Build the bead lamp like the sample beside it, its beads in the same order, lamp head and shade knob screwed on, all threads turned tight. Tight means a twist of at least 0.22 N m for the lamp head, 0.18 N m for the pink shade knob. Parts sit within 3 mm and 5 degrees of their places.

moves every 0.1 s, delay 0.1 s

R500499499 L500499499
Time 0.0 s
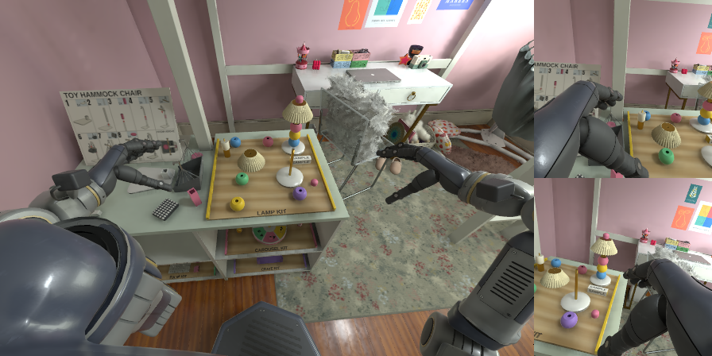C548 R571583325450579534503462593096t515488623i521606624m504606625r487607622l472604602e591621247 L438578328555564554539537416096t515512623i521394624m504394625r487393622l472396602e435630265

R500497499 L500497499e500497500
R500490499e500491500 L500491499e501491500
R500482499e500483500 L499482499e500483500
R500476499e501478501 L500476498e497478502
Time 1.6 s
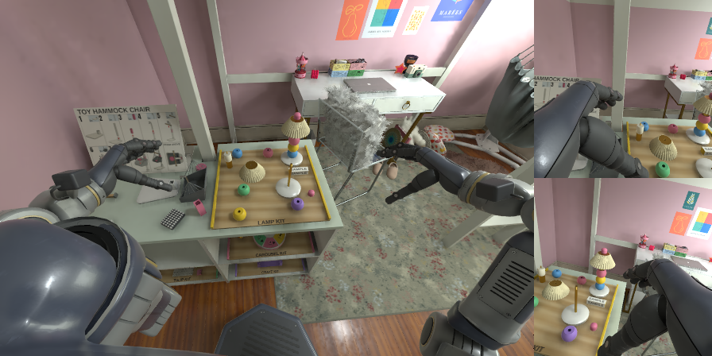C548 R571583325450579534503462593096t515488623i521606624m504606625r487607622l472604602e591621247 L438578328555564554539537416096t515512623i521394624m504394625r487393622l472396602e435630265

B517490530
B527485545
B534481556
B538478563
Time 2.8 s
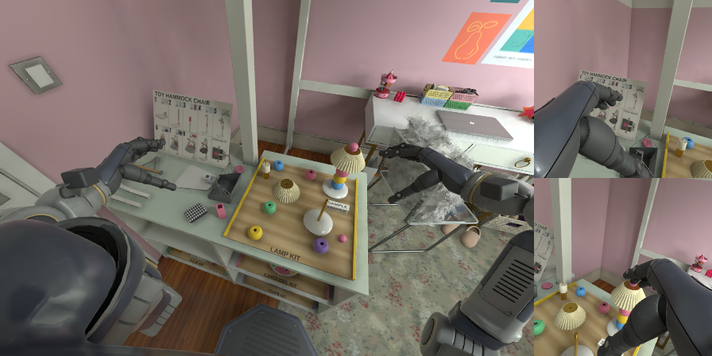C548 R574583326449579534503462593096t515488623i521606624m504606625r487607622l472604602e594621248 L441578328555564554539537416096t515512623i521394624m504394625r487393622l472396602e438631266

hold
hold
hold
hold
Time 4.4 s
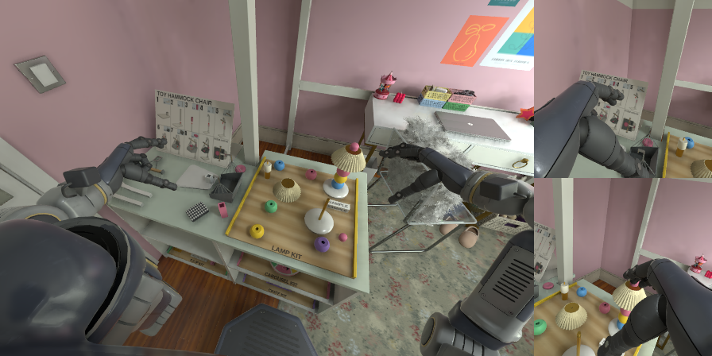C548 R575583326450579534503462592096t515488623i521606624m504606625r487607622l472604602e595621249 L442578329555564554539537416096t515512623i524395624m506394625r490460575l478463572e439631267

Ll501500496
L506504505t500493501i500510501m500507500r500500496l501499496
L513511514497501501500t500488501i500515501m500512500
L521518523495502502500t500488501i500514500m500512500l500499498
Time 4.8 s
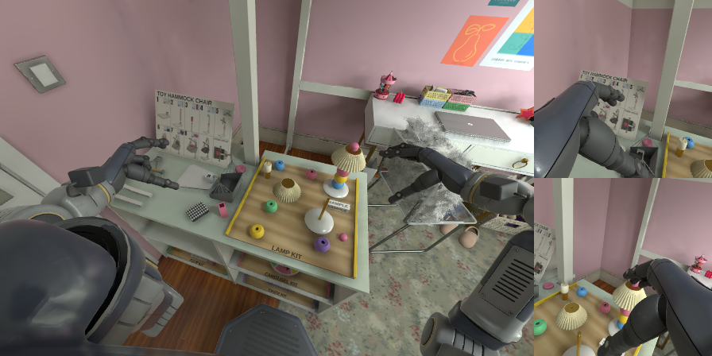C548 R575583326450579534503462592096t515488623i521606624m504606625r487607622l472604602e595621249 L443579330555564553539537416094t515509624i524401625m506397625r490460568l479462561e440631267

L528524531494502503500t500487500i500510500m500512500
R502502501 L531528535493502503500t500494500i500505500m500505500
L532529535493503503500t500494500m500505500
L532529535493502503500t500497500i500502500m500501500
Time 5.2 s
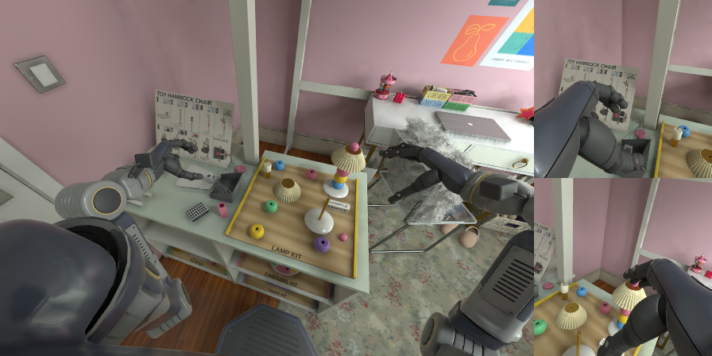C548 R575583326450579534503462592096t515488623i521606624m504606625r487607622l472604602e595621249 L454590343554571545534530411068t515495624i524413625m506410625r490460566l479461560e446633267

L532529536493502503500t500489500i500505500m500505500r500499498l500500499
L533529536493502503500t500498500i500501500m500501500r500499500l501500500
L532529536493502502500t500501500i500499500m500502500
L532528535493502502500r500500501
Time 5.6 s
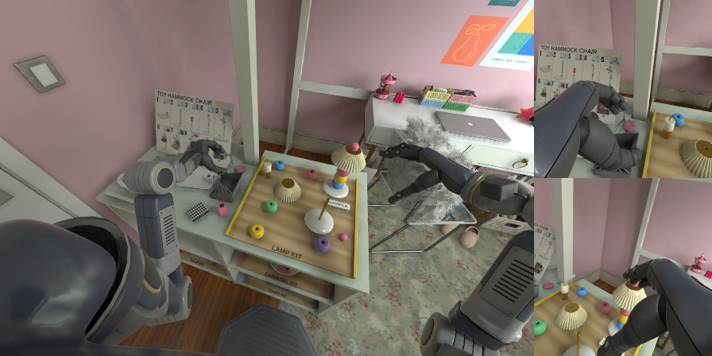C548 R575583326450579534503462592096t515488623i521606624m504606625r487607622l472604602e595621249 L468603358553578534529521407059t515489624i524416625m506413625r490459565l479461559e447632270

L532528535493502503500e490494519
L532529536493502503500
L531529536493502503500
L532529535493502502500
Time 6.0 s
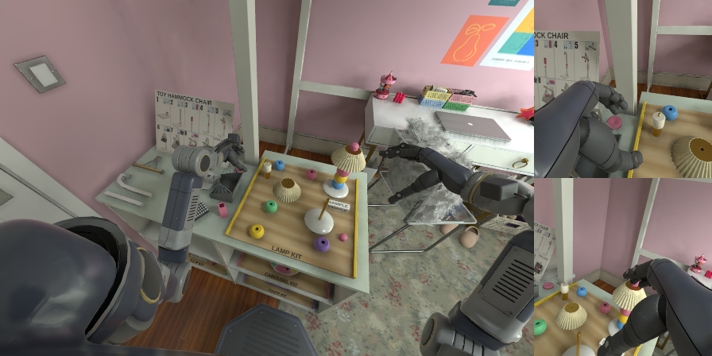C548 R575583326450579534503462592096t515488623i521606624m504606625r487607622l472604602e595621249 L481615373550583523524512404063t515492624i524414625m506413625r490460566l479461560e444629280

L532529535493502502500
L531529536493503503500
L531528536493502503500
L532528536493502502500
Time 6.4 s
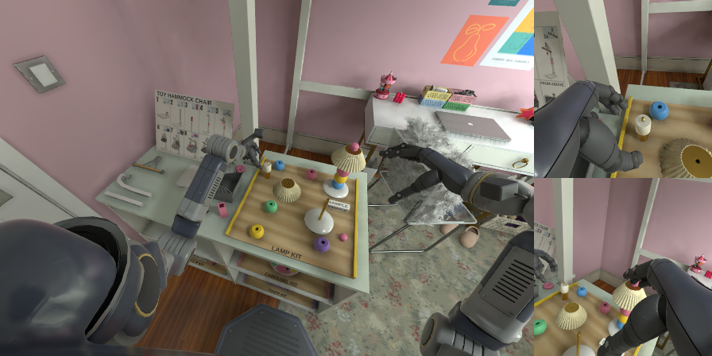C548 R575583326450579534503462592096t515488623i521606624m504606625r487607622l472604602e595621249 L495628388547587511520502402063t515492624i524414625m506413625r490460566l479461560e444624295

L532529536493502502500
L531529536493502502500
L531528535494502502500
L528525531494502502500
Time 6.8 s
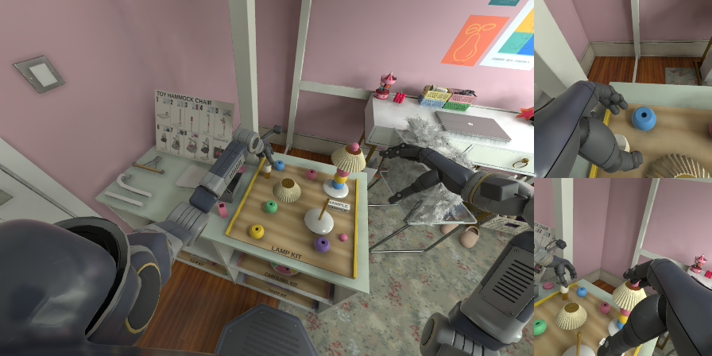C548 R575583326450579534503462592096t515488623i521606624m504606625r487607622l472604602e595621249 L508640402544590500516492402063t515492624i524414625m506413625r490460566l479461560e451614310

L522520525495501502500
L515513518
L507506509
L502502503500500499500
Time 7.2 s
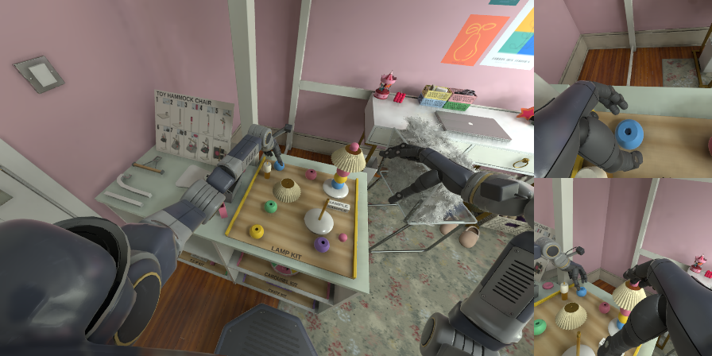C548 R575583326450579534503462592096t515488623i521606624m504606625r487607622l472604602e595621249 L516648411542591494514487402063t515492624i524414625m506413625r490460566l479461560e462603320

hold
hold
L501514502
L501526502500499501500t500495500i500504500m501504500
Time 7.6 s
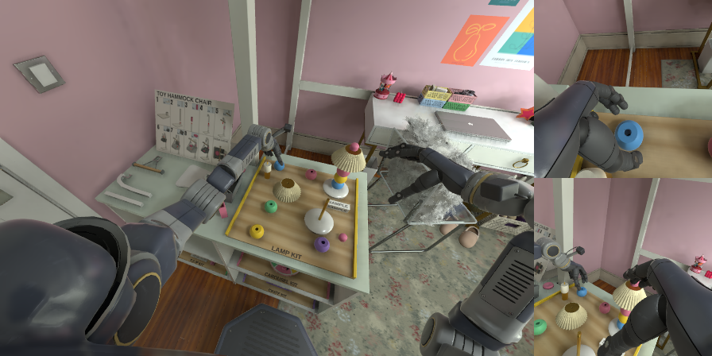C548 R575583326450579534503462592096t515488623i521606624m504606625r487607622l472604602e595621249 L516648411543590494514487402063t515492624i524414625m506413625r490460566l479461560e462602320

L501529502t500488500i500512500m501512500e497505497
L500525503t500488500i500512500m500512500e496503498
L500515502t500494500i500507500m500508500
Lt500496499i500500499m500501499r500500499
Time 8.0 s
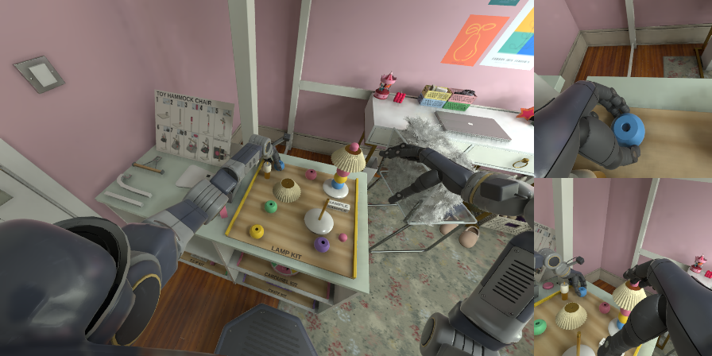C548 R575583326450579534503462592096t515488623i521606624m504606625r487607622l472604602e595621249 L515659412542591494515486402046t515485625i524424626m506423626r490460566l479461560e464603320

L501504501499500500500t500488498i499503499m500503498r500500497l500500498
Lt501482497i499506499m500506498
Li499507499r500500497l501500497
L502501501t500483497i499509499m500508498r500500497
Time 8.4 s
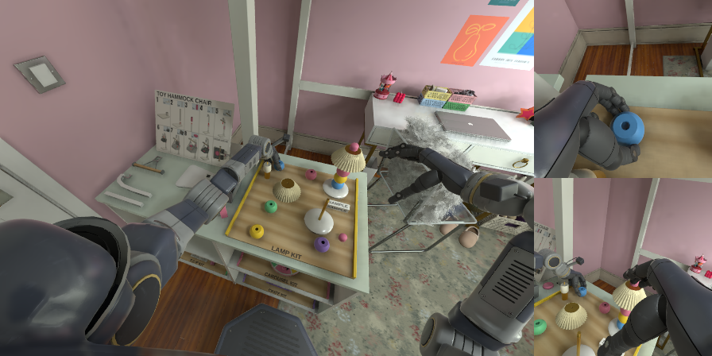C548 R575583326450579534503462592096t515488623i521606624m504606625r487607622l472604602e595621249 L515659412542590493515486402045t516483624i524423625m506423625r490460564l479461558e464603320

L503490499i499510499m500509498l501499497
L505477495r500500497
L511471482i499509499l500500498
L518472468r500499497l500500498
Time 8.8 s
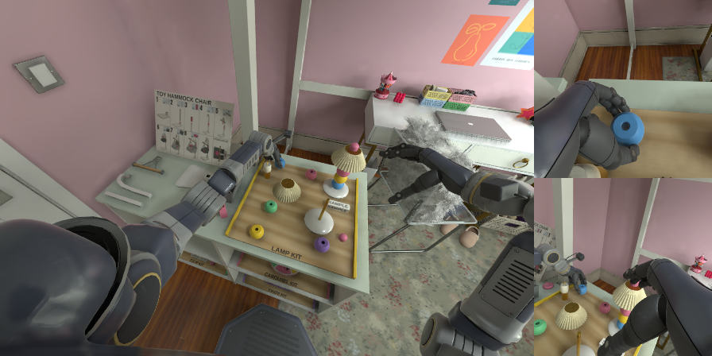C548 R575583326450579534503462593096t515488623i521606624m504606625r487607622l472604602e595621249 L516652409542590493515486402044t515483624i524424625m507423625r490460561l479460555e462604319

L522475460500501500500
L523478458
L523480457r500499498l500499498
L523479457e495512488
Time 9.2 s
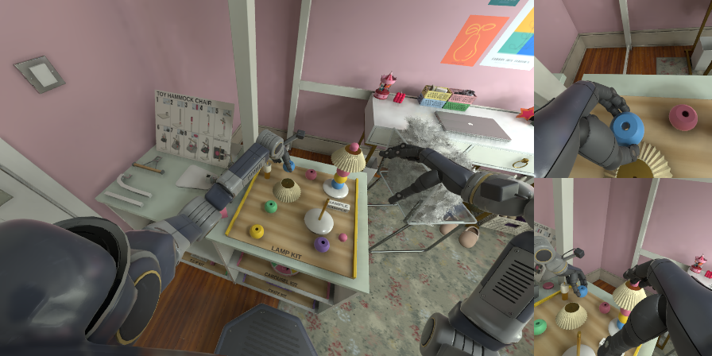C548 R575583326450579534503462592096t515488623i521606624m504606625r487607622l472604602e595621249 L524642393542590494514487402044t515483624i524424625m507423625r490459558l479460553e459611313

L523479457
L523479457499501501500t502483497r499499499l500499499
L524479457
L524479458499501500500
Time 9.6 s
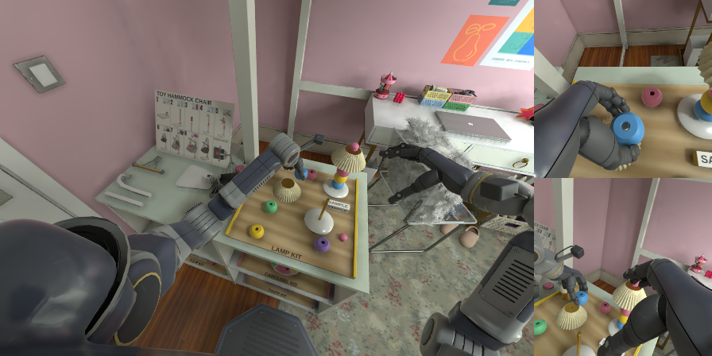C548 R575583326450579534503462592096t515488623i521606624m504606625r487607622l472604602e595621249 L535630371542591494514487402044t515483624i524424625m507423625r490458557l478459551e461615309

L524479457
L524479457
L523480459e511497502
L521483461
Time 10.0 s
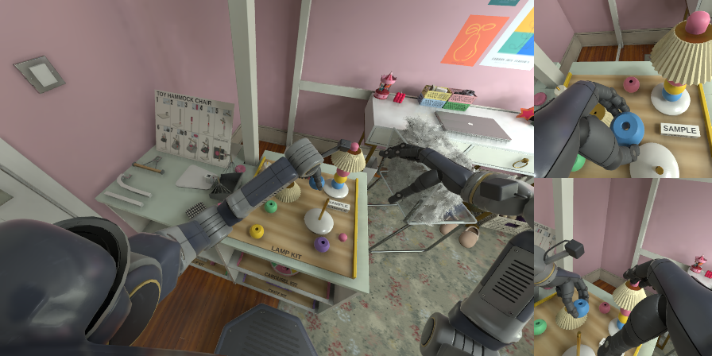C548 R574583326450579534503462592096t515488623i521606624m504606625r487607622l472604602e595621249 L545620352542590493514486402044t515483624i524424625m507423625r489458556l478458551e467615308

L517494470
L512505481
L506506492500501500500
L503503498
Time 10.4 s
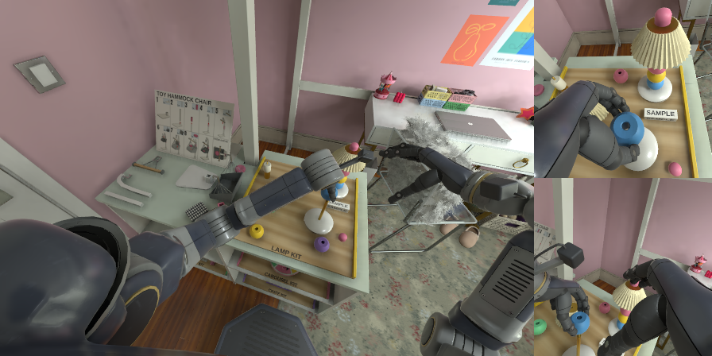C548 R574582326450579534503462592096t515488623i521606624m504606625r487607622l472604602e595621249 L551618340542590493513486402044t515483624i524424625m507423625r489458556l478458551e472614308

hold
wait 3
L502502502
L503503502
L503503502
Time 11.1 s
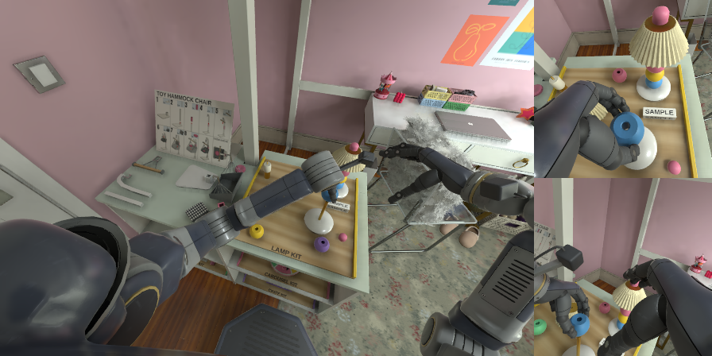C548 R574582326450579534503462592096t515488623i521606624m504606625r487607622l472604602e595621249 L551618340542590493513486402044t515483624i524424625m507423625r489458556l478458551e472614308

hold
hold
L502502501499500500500
L502502500498500498500
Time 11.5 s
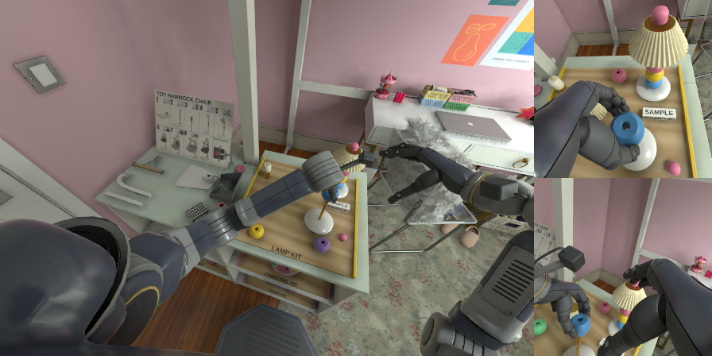C548 R574583326450579534503462592096t515488623i521606624m504606625r487607622l472604602e595621249 L551618340542590493513486402044t515483624i524424625m507423625r489458556l478458551e472614308

L501503499497500496500
L501508500497500497500
L502514500
L502520500
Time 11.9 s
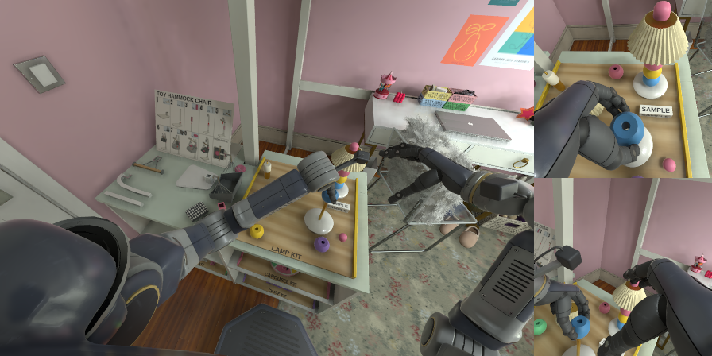C548 R574582326450579534503462592096t515488623i521606624m504606625r487607622l472604602e595621249 L551620340546588489512482402044t515483624i524424625m507423625r489458556l478458551e471616306

L502526501
L501536501
L501544501e481517477
L502547500e482516477
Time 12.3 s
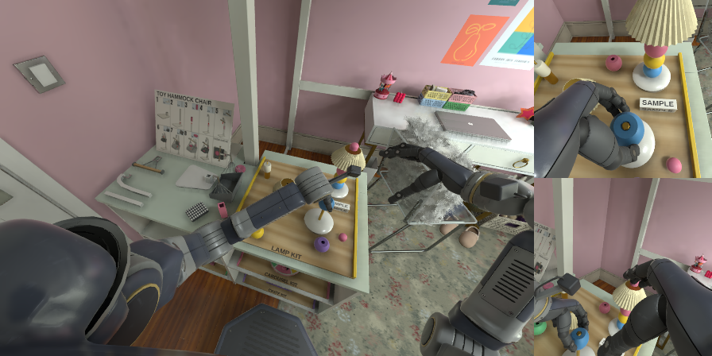C548 R574583326450579534503462592096t515488623i521606624m504606625r487607622l472604602e595621249 L551633340546588489512482402044t515483624i524424625m507423625r489458556l478458551e468621301

L502545501e485515476
L501537501e488512479
L501527500t501487498i499507499m500506499e490508484
L502515500t500496500i500502500m500502500
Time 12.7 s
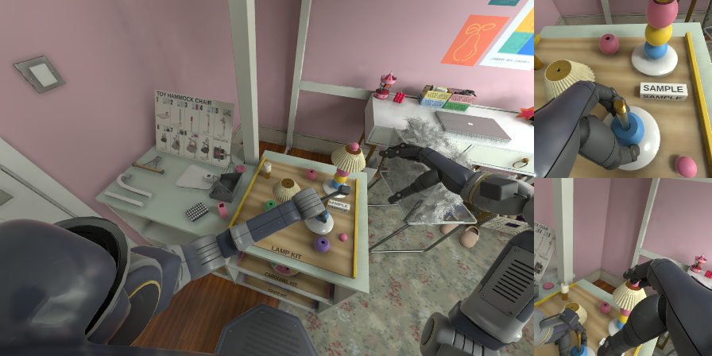C548 R574583326450579534503462592096t515488623i521606624m504606625r487607622l472604602e595621249 L551651340546588489511482402044t515483624i524424625m507423625r489458556l478458551e463626293

Lt500501500i500499500m500499500
Lt500502500i500498500m500498500
L501502501t500503500i500497500m500497500
Lt500504500i500496500m500496500
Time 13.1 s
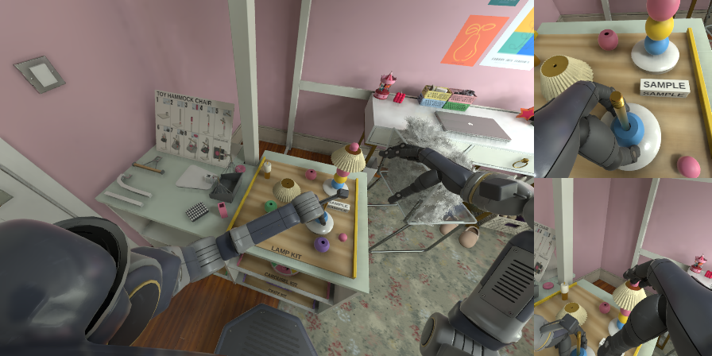C548 R574583326450579534503462592096t515488623i521606624m504606625r487607622l472604602e595621249 L551653339546588489512482402048t515485624i524422625m507421625r489458556l478458551e463626292

Lt500506500i500494500m500495500r500500502l500501504
L502501501r500502506l500501503
Lr500501505l501502506
Ll501501503
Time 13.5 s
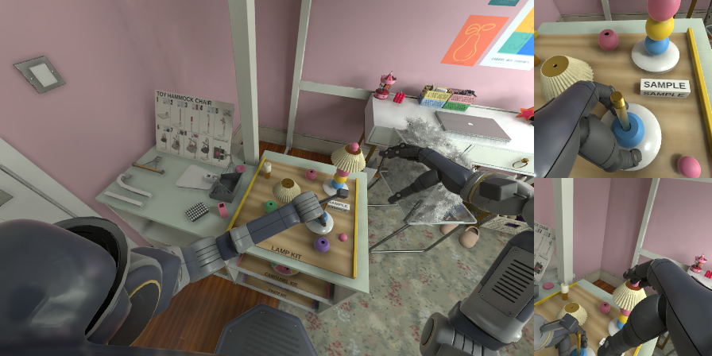C548 R574583326450579534503462592096t515488623i521606624m504606625r487607622l472604602e595621249 L551653340546588489512482402059t515490624i524416625m507416625r490459560l478460554e463626292

Lr500500502l500500503
Li499500500r500500502l500500502
hold
Lr500500502
Lr500500502l501500501
L501500501500499500500t500502500i500498500m500498500l501500501
L496492501501495500500
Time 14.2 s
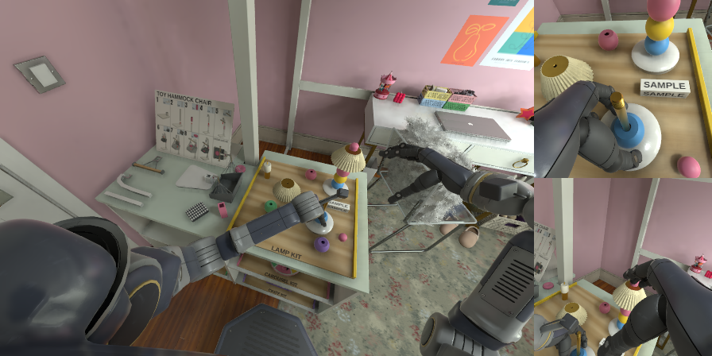C548 R574583326450579534503462592096t515488623i521606624m504606625r487607622l472604602e595621249 L551653340546588489512482402060t515491624i523415625m507416625r490459564l478461558e463626292

L490484501503491500500r500501501
L480480499504487500500l500500501
L470482496504484499500
L464492491504483499500
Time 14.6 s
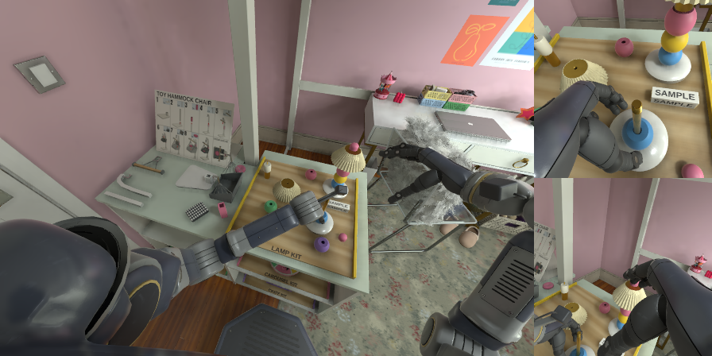C548 R574583326450579534503462592096t515488623i521606624m504606625r487607622l472604602e594621249 L546646340547588499524486404064t515493624i523414625m507414625r490460566l479461559e462627290

L462501488504482500500
L462505486504482500500
L462506486505483500500
L462506486505483500500
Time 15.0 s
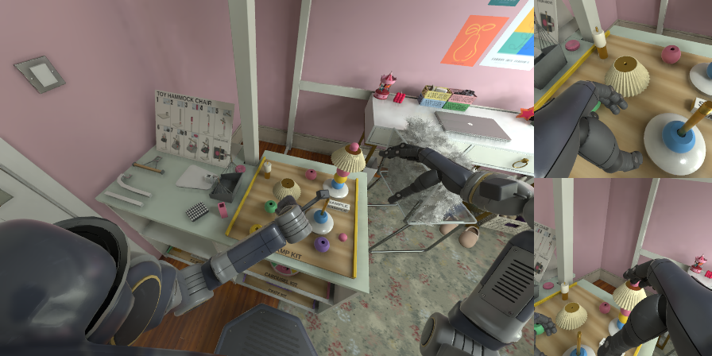C548 R575583326450579534503462592096t515488623i521606624m504606625r487607622l472604602e595621249 L529644335547587517549491413064t515493624i523414625m507414625r490460566l478461560e457633273

L462506486505482500500
L462506486504482500500
L463506486504482500500
L463506487505483500500
